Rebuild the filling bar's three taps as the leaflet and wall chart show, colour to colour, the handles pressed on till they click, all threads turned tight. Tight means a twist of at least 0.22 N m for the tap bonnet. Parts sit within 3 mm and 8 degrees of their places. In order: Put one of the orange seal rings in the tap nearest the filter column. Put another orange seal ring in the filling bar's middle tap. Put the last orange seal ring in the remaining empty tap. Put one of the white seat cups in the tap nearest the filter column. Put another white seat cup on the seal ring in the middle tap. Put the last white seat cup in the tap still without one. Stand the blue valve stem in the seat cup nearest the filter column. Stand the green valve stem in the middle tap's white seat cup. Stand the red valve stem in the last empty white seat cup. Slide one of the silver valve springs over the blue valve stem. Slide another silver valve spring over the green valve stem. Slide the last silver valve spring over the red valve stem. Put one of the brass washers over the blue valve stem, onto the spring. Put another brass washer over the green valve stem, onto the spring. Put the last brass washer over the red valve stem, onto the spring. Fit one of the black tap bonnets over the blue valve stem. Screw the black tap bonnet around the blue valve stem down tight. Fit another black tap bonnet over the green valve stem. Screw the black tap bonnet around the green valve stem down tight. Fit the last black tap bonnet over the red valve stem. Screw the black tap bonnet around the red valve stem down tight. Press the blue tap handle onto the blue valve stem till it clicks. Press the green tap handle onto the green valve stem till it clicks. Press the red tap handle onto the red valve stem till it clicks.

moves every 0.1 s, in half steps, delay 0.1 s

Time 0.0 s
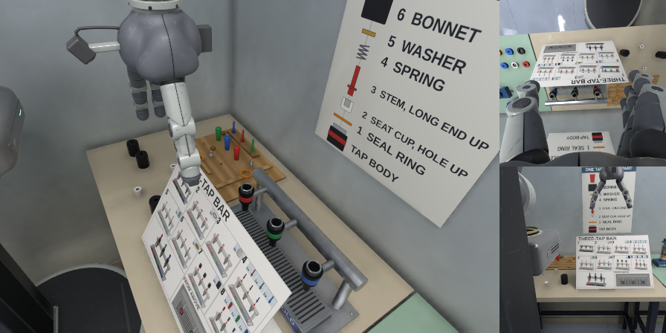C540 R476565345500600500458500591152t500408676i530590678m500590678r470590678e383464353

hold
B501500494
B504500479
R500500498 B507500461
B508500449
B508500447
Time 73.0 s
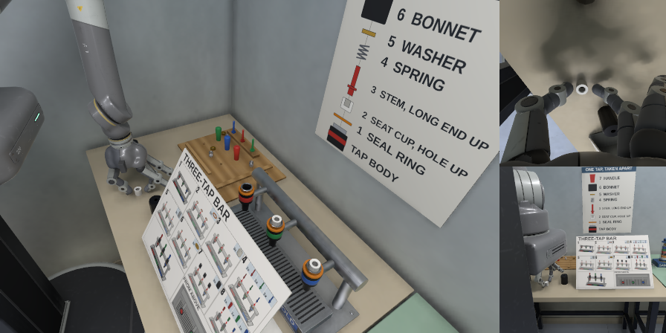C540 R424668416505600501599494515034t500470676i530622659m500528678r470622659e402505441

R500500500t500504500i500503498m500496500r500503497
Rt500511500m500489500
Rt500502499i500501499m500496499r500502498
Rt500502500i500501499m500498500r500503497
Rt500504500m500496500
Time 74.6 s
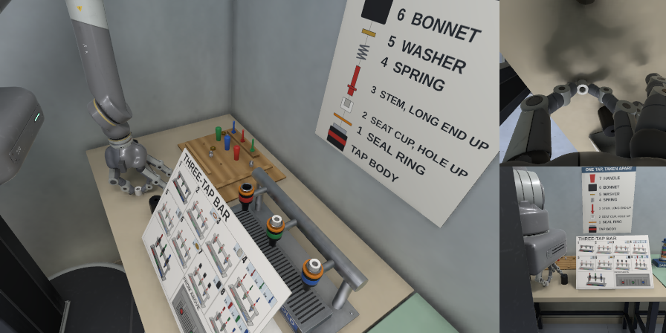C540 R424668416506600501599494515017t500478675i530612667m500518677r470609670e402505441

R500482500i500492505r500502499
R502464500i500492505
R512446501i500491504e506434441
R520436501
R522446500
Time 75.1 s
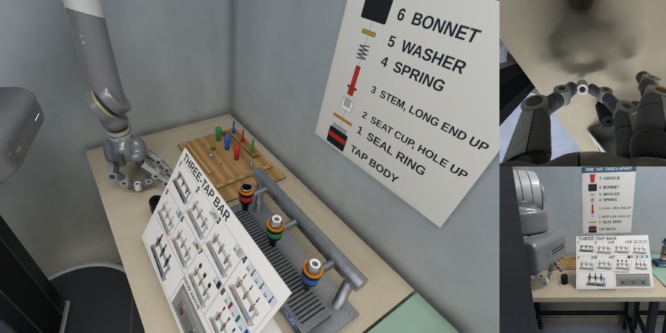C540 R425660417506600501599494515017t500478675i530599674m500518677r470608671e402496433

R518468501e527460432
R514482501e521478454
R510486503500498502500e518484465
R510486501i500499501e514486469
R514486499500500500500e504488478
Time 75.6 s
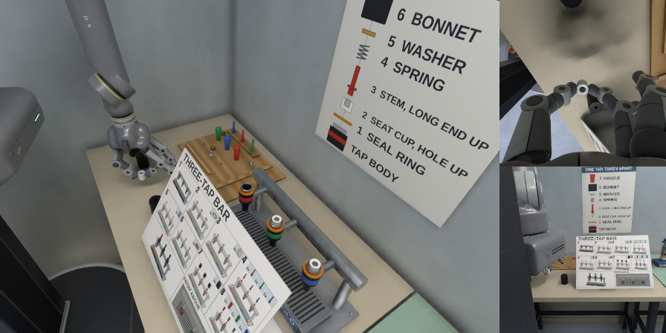C540 R429651417505600501599495516017t500478675i530595675m500518677r470608670e408484416

R512486499e484492501
R510484501e465494520
R510484501e463496523
R512486501
R512484501
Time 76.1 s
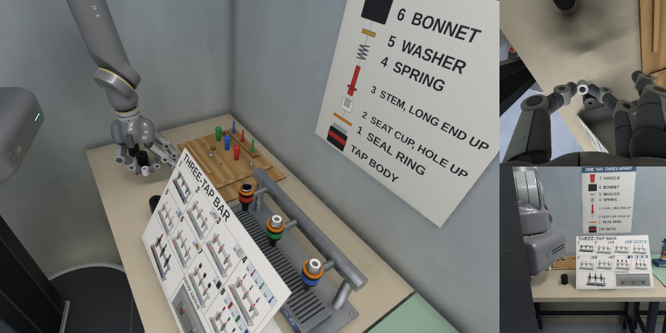C540 R433646417505600502599495516017t500478675i530594676m500518677r470608670e403482417

R530468502500498498500
R554446502
R572434497498498500500
R580434493498496500500e473496510
R586438490e485504515
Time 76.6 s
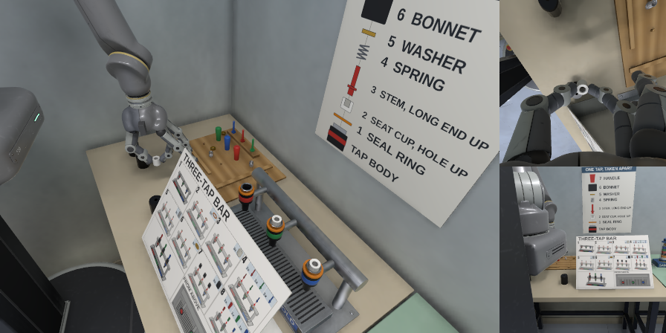C540 R444635417506600502598494517017t500478675i530594676m500518677r470608670e393479418

R587442486500498500500e501508510
R589446480e518508501
R590452474498498500500e532508494
R592458468498496500500e542510493
R592464462500496500500
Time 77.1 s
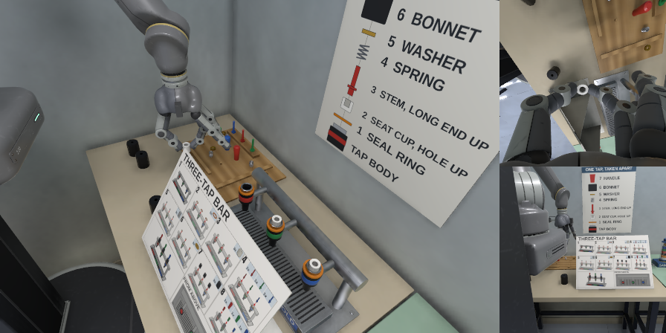C540 R468619413505600501598495520017t500478675i530594676m500518677r470608670e395480419

R589472454
R586482446500498498500
R586494440
R582508436502498500500
R572522435
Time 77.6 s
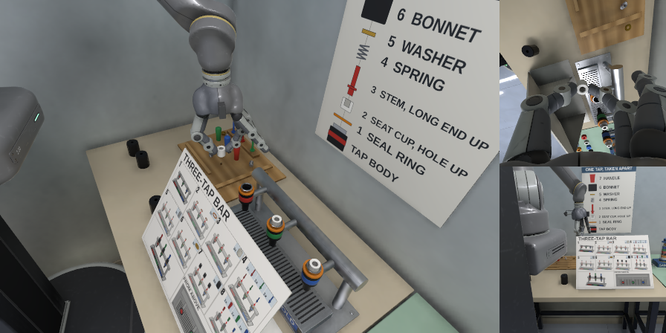C540 R493612399505600501597495522017t500478675i530594676m500518677r470608670e411486416

R558532440
R541532457
R524526474500498498500
R509516487
hold
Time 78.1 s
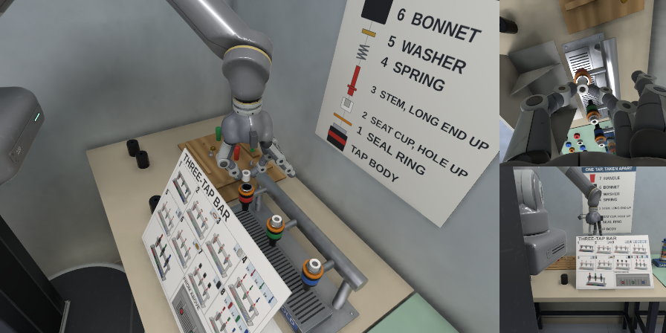C540 R508620385504600502597495524017t500478675i530594676m500518677r470608670e427496412

R500498500
hold
hold
hold
R500508500
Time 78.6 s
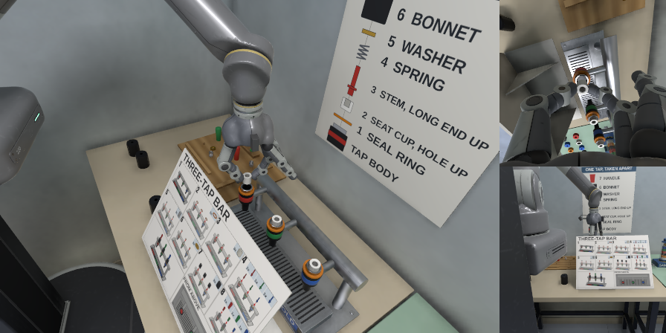C540 R508620385505600502597495524017t500478675i530594676m500518677r470608670e427496411

R502518502
R502522502
R500520500
R498518500
R500516500
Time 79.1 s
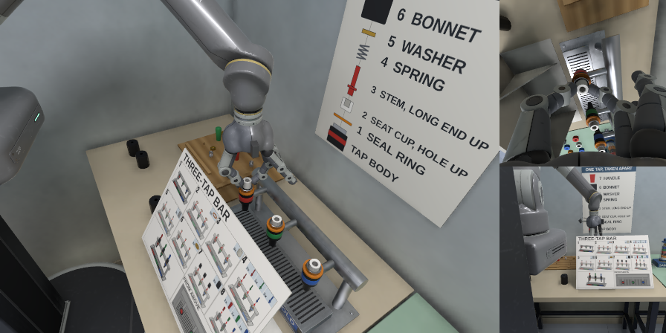C540 R508625385505600502597495524017t500478675i530594676m500518677r470608670e429498412

hold
R500502500
hold
hold
Rt500506498m500493498
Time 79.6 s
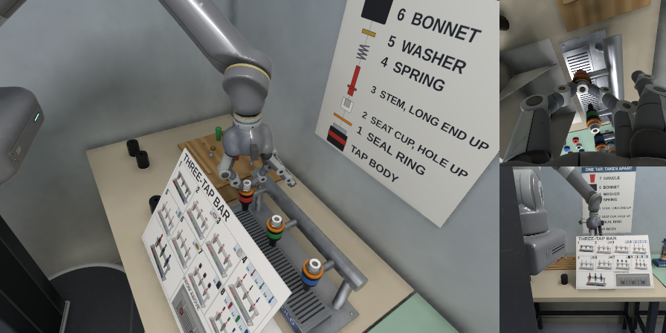C540 R508627385505600502597495524017t500478675i530594676m500518677r470608670e430499412

Rt500502499m500498499
Rt500499500m500501500
Rt500498500m500502500
Rt500496500m500503500
Rt500495500m500504500
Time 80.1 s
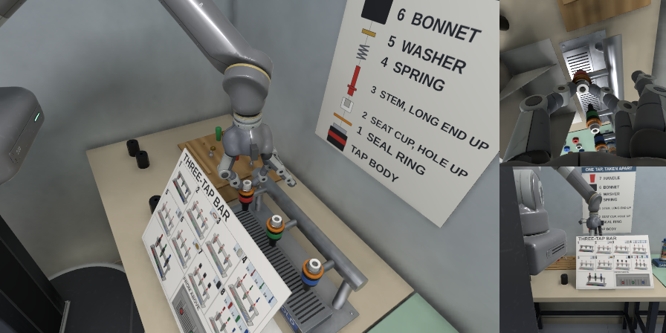C540 R508627385505600502597495524020t500477676i530594676m500521678r470608670e430499412

Rt500494500i500515492m500505500r500508494
Rt500496500i500520489r500512491
Rt500498500i500522486m500503500r500512491
Ri500516489r500509493
R500498500t500504500i500512490m500496500r500506494
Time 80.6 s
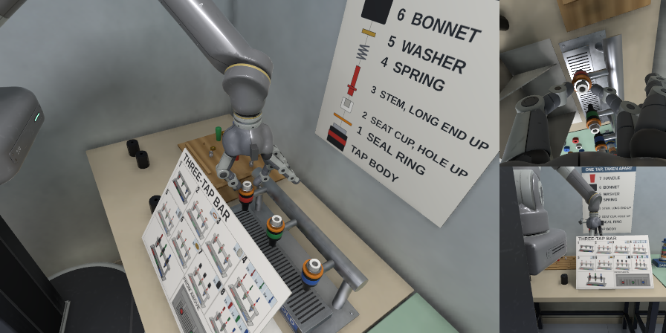C540 R508627385505600502597495524031t500471676i530615665m500526678r470619662e430499412

R500482500
R500468506500498500500t500504500r500503497e487480491
R496470528500492500500t500501500m500499500e482482499
R494482557500486500500t500503499i500498502m500494498r500498502
R492498585500478502500t500501500i500501500m500499500r500500501
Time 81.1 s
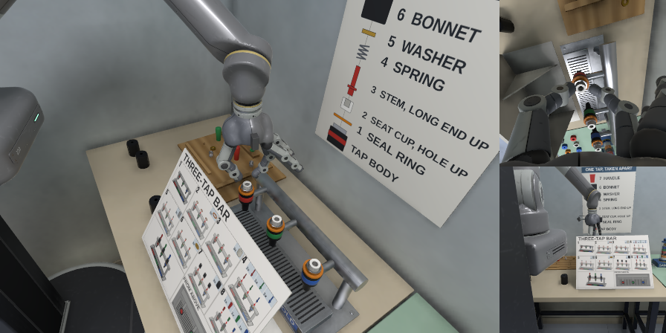C540 R508621389505600503596494528024t500475676i530624657m500522678r470624657e427496412

R491508603500470502500t500503499i500498502m500495498r500498502
R489514607500464500500t500506499i500493506m500492498r500493506
R487518609502460500500t500499500i500500499m500501500r500500499
R489520609502458500500t500502500i500501500m500498500r500503497
R491522607502454500500t500498501i500505496m500506502r500509492e494516524
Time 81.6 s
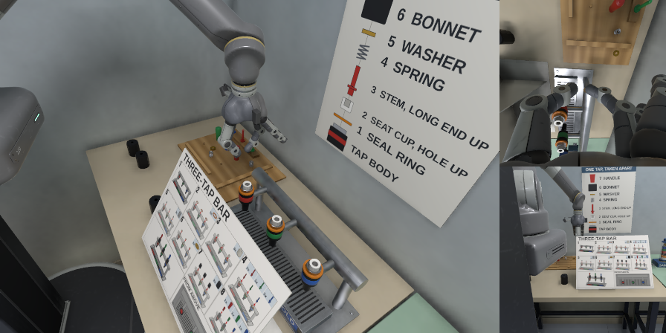C540 R505624418503600504582495557015t500478675i530621660m500516676r470618663e422498421

R489522607502452500500m500504502r500507494e498518522
R489522605502452500500t500499501r500503497e498524524
R489524607502450498500r500503497e500528526
R489526607504450498500
R489524607504450498500
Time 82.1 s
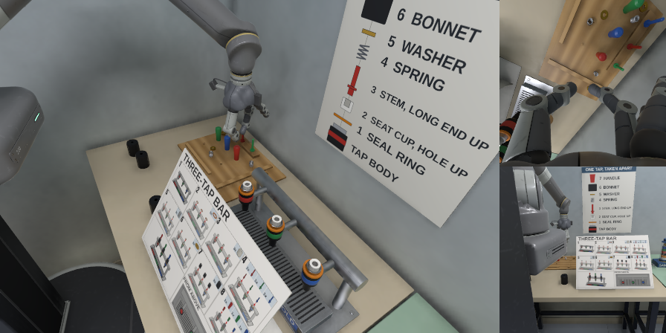C540 R502631449501600506546494588020t500477676i530625657m500520678r470623658e421505428

R491526605504452498500
R489528605504454498500
R489528605504456498500
R489528605504460498500
R491530603504464498500
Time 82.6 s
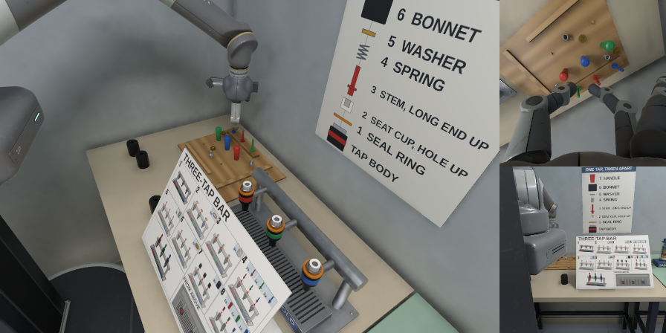C540 R499639478499600508503492600020t500477676i530625657m500520678r470625657e422518436

R491532601504468498500e513568519
R492530591504474498500e515566513
R495524567504482498500
R497518540502490498500
R499510518502496500500
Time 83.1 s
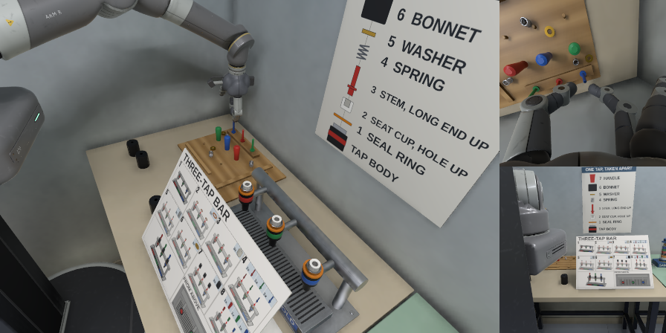C540 R497646502498600509477490597020t500477676i530625657m500520678r470625657e425536441

hold
hold
hold
hold
hold
R500518500
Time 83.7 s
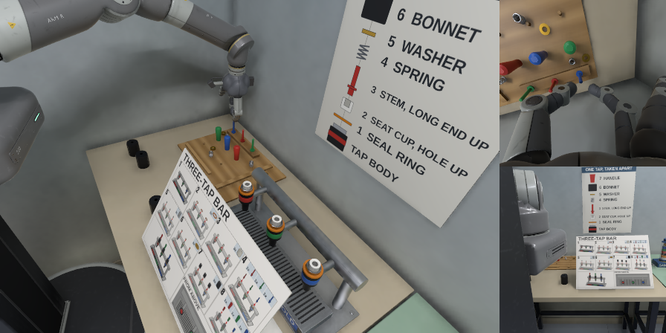C540 R497647503498599510477489597020t500477676i530625657m500520678r470625657e426539442

R498538500
R498550500
R500546500
R500536498
R500524500
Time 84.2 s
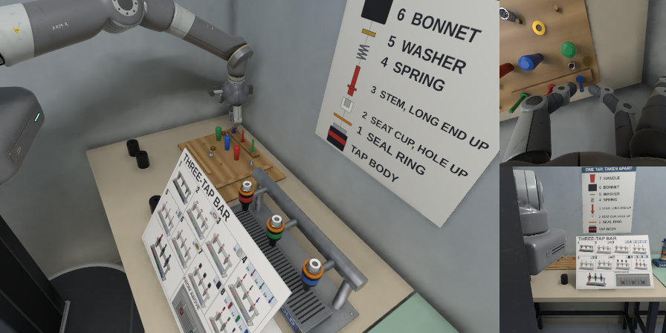C540 R496657503497599510476490597020t500477676i530625657m500520678r470625657e427546442

R500512500
hold
hold
Rt500504500m500496500
Rt500505500m500495500
Rt500505500m500495500
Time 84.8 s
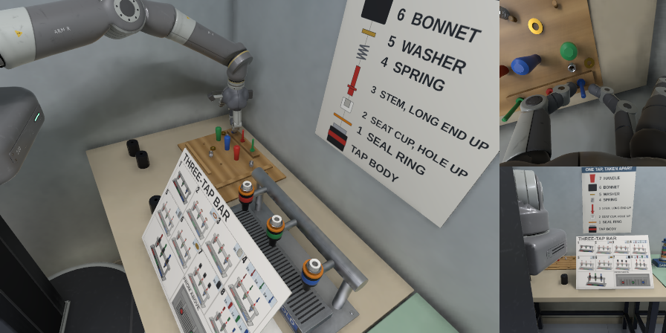C540 R496660503498599510477489597019t500478676i530625657m500520678r470625657e427548442

Rt500505500m500495500
Rt500505500m500495500
Rt500505500m500495500
Rt500505500m500494500
R500500500t500502499m500496498r500499501
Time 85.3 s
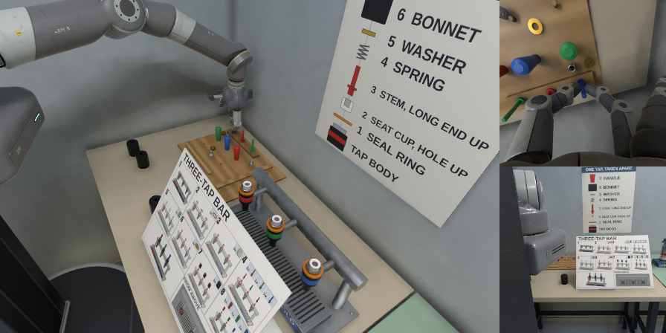C540 R496660503498599510477489597005t500485676i530625657m500513679r470625657e427548442

Rt500504498i500497503m500491496r500495504
Rt500507496i500492507m500487493r500493506
Ri500492507m500489495r500492506
Rt500508497i500491507m500488495r500492506
Ri500491507r500492506
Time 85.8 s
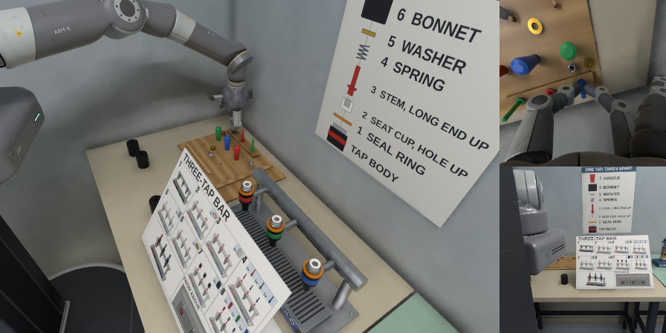C540 R496660503498599510477489597003t500485676i530619662m500511678r470618662e427548442

Ri500492505r500492505
Ri500493505r500492505
R500496500r500492505
R500482500i500495503r500492505
R500466498i500499500r500492505
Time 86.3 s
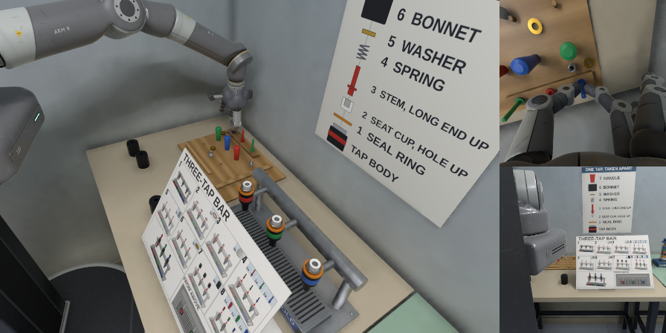C540 R496660503498599510477489597003t500485676i530608670m500511678r470607670e427548442

R501452492r500491504
R505446480498500500500i500498501
R513440453i500494503r500495502
R519438429
R524442412e506422466
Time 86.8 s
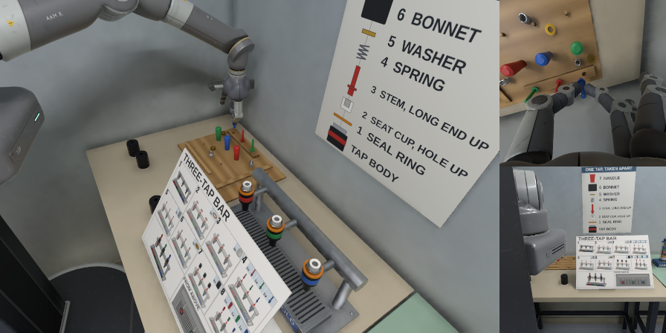C540 R498647498498600510477490597003t500486676i530604672m500511678r470595676e425535441

R525450404i500495502e511428459
R525458402
R525462400i500495502
R525466400
R527468398
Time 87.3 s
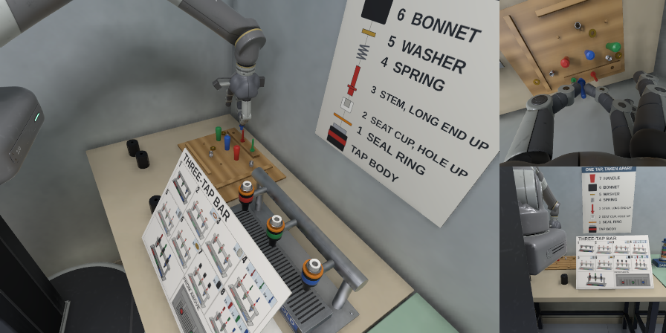C540 R505633472498599510477490597003t500486676i530596675m500511678r470594676e427516431

R527472398
R527472398e517466453
R527474398e519470451
R527474396
R525476398
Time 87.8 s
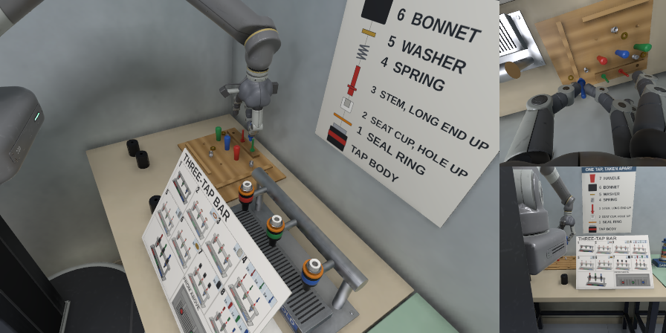C540 R512625443498599510476490597003t500486676i530595676m500511678r470594676e431506419

R525478400500500500500
R527480396
R529480396
R529480396
R527480396e522494446
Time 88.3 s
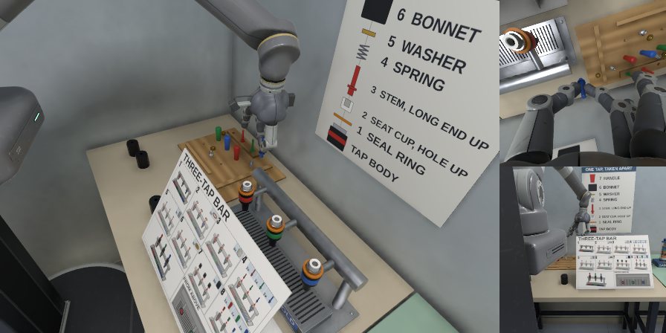C540 R520619415498599510476490597003t500486676i530595676m500511678r470594676e435501406

R527482396
R527484396
R527484396
R527486396
R527488396
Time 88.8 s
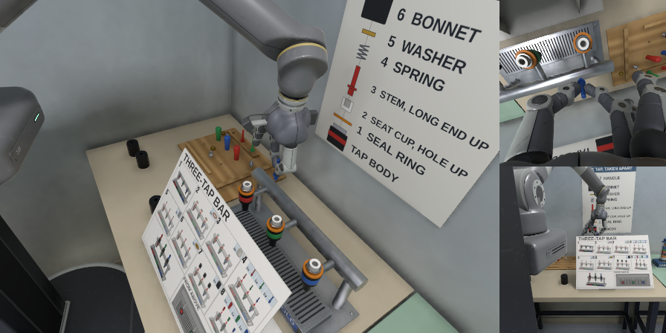C540 R527614386498599510476490597003t500486676i530595676m500511678r470594676e441501392

R527488396
R527488396
R527490396e526524434
R527492396
R527494394
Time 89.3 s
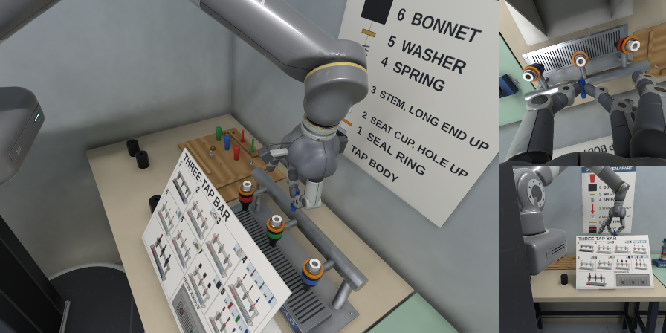C540 R535611357498599510476490597003t500486676i530595676m500511678r470594676e448506377

R525498402
R524504412
R518512435
R511514461
R505508486
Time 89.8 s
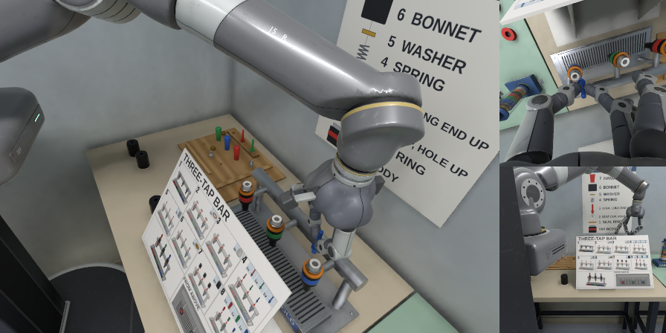C540 R541611331497599510476489597003t500486676i530595676m500511678r470594676e455517361

hold
hold
hold
hold
R498508500
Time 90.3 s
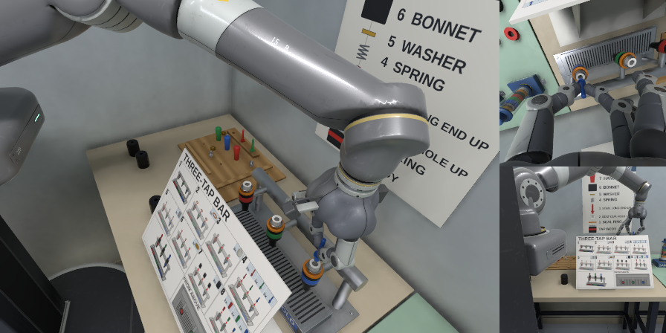C540 R542613329498599510476490597003t500486676i530595676m500511678r470594676e455519359

R498514500
R500518500
R500518502
R500516502502500498500
R500516500
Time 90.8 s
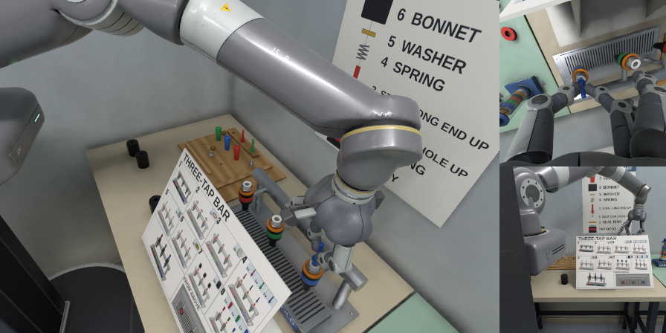C540 R542617329498599510476490597003t500486676i530595676m500511678r470594676e456520360

R498514498500500500500
R500512500
R500506502
R500502500
hold
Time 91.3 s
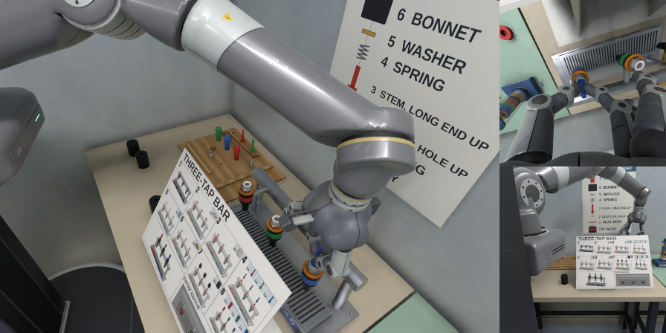C540 R542620330498599511476489597003t500486676i530595676m500511678r470594676e456521360

hold
Rt500506498m500492497
Rt500502499m500497499
Rt500499500m500501500
Rt500498500m500502500
Rt500496500m500503500
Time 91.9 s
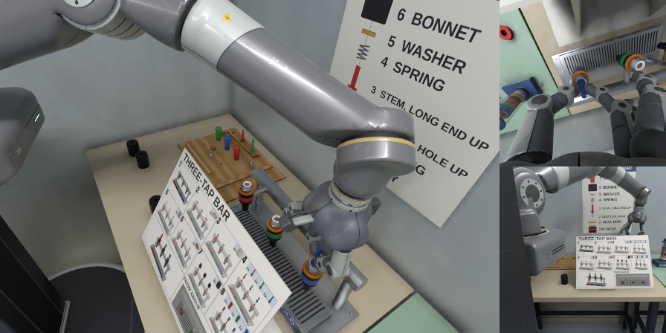C540 R542620329499599511476489597005t500484676i530595676m500513678r470594676e456522360

Rt500495500m500504500
Rt500495500i500514493m500505500r500514493
Ri500520489r500517491
Ri500522486r500517490
Ri500515489r500516489
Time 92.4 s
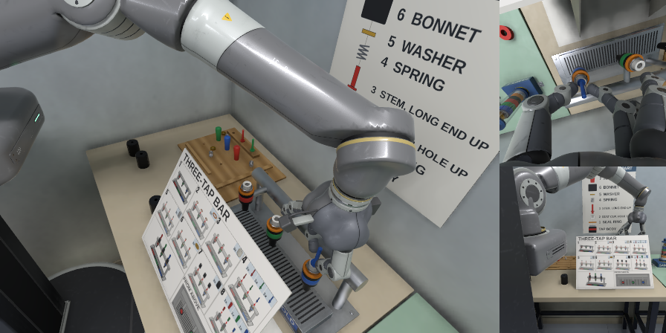C540 R542620329498599511476489597016t500479676i530610669m500518678r470607670e456522360

R500496500t500498500i500511491m500502500r500514490
R500482500r500511492
R500464500t500499500i500504497
R498452500i500502498r500502498
R498450504i500501499
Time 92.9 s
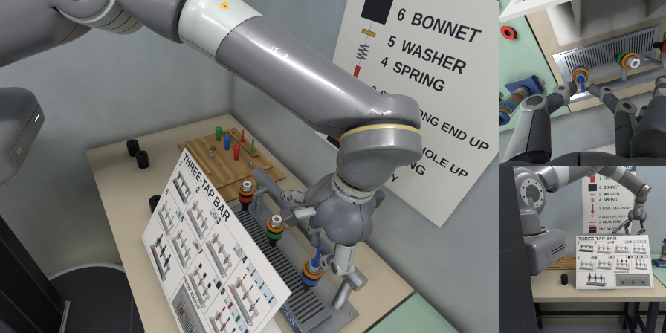C540 R542614329499599510476490597020t500477676i530624657m500520678r470623659e456520360

R496458524
R491468547500498500500r500503497e486464525
R487482577500496500500e483462541
R481496598500496502500e480464558
R479508606498494502500e482472561
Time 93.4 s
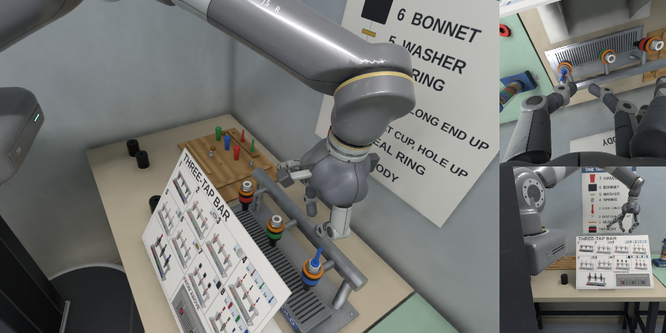C540 R539606342499599511475489596020t500477676i530624657m500520678r470622659e452511366

R481514606500492500500
R481518606500492500500
R481520604500494502500
R481522606500494502500
R481524604500492500500
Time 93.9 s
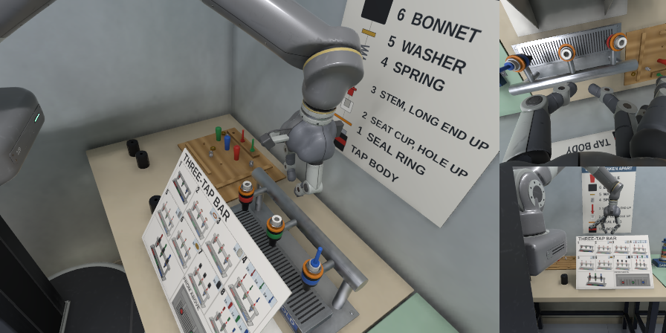C540 R534610372497599510469490594020t500477676i530624657m500521678r470622659e446505383

R481524604500490500500
R481526604500490500500
R481528604500492500500e489504541
R481528602500492500500
R481528600502492500500
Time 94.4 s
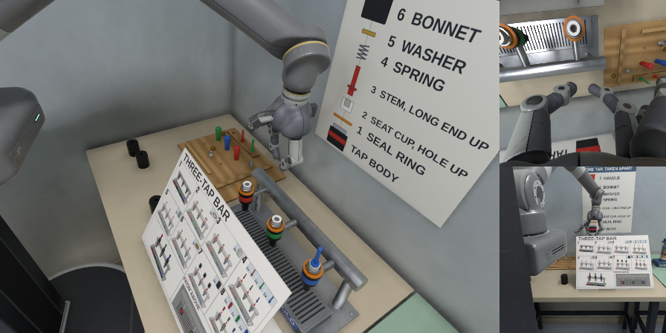C540 R529618401497600509461490592020t500477676i530624657m500521678r470622659e443505397

R481532602500492500500
R481532602500492500500
R481532602500490500500
R481532600500490500500
R481536602502492500500
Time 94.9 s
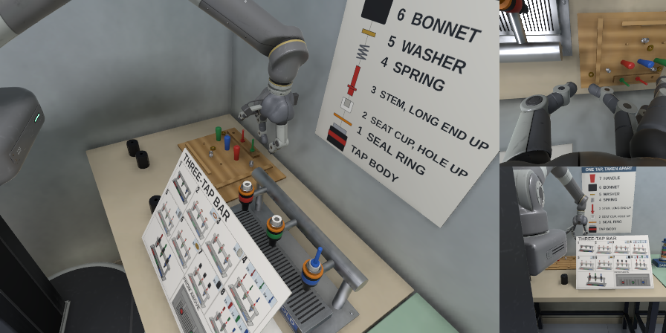C540 R523627429495600508453490588020t500477676i530624657m500521678r470622659e440511410

R483536601502494500500e498536536
R483536599500494500500e498540536
R483538597500494500500
R481542600502494500500
R482544591502494500500
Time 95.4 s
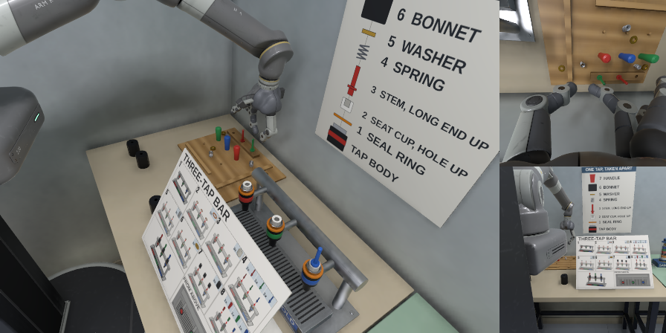C540 R518637457494599508448490585020t500477676i530624657m500521678r470622659e439522421

R485542579
R490536555502496498500
R494528530
R499514512
hold
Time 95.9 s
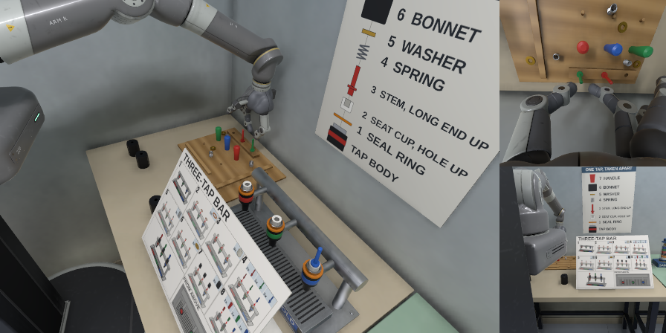C540 R515647473494599508445490583020t500477676i530624657m500521678r470622659e438536429

hold
hold
hold
R500518500
R500538502498500500500
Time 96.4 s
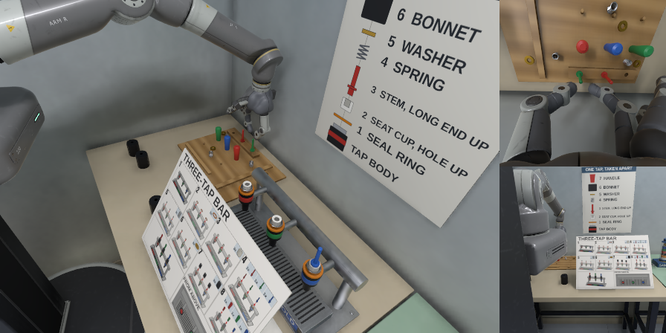C540 R515647474495599509445490583020t500477676i530624657m500521678r470622659e438536429

R502550502
R502548500
R500536498
R500524500
hold
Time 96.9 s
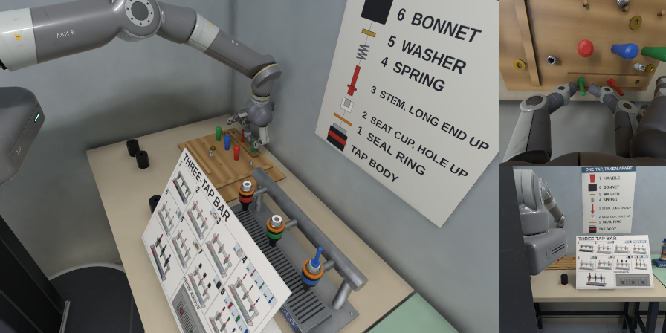C540 R515659474494600508445490583020t500477676i530624657m500521678r470622659e440546429

hold
hold
Rt500505500m500495500r500503498
Rm500494500
Rt500505500
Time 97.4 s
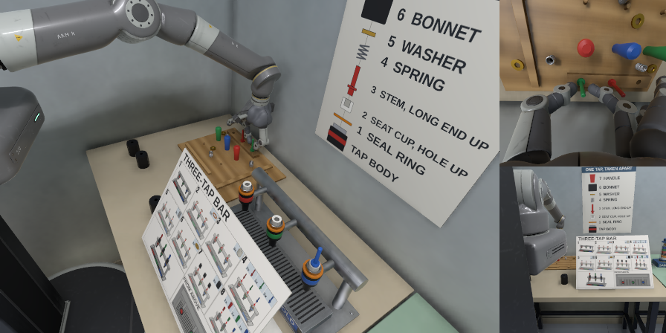C540 R516660474494600508445490583016t500479676i530624657m500519678r470623658e440546429

Rt500505500m500494500
Rt500505500m500494500
Rt500505500m500494500
Rt500501500m500498499
Rt500504498i500498502m500493497r500498502
